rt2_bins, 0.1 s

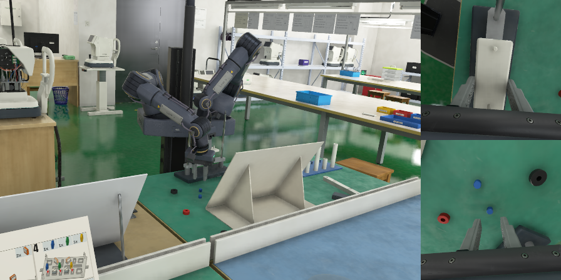R 525 -55 821, -22 13 -97, -53 -85 0, 32. L 333 12 871, -4 10 -99, 91 41 0, 52. Base. Camera 1974 -493 1389, -92 30 -26, 29 95 7

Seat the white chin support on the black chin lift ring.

0 128 128 128 128 128 128 182 128 128 128 128 128 128 106 128 128 128
